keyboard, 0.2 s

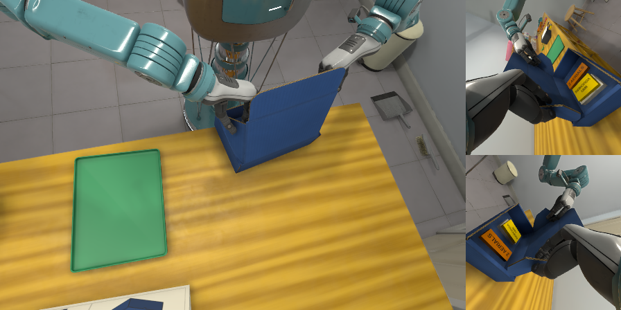R 76 446 221, 30 89 -36, 93 -17 34, 11, tips 15 25 124, 21 50 125, 4 52 125. L 273 444 305, 7 89 -45, 88 17 45, 14, tips 14 -23 125, 21 -51 126, 5 -53 126. Base. Camera 1449, 12 94 32, 99 -12 0

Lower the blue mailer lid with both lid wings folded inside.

R> d1 w1 x11 thumb 1 4 -2 index 0 -2 0 middle 0 -1 -1 L> a2 x14 thumb 1 -13 -3 index -1 7 -3 middle 0 1 -2
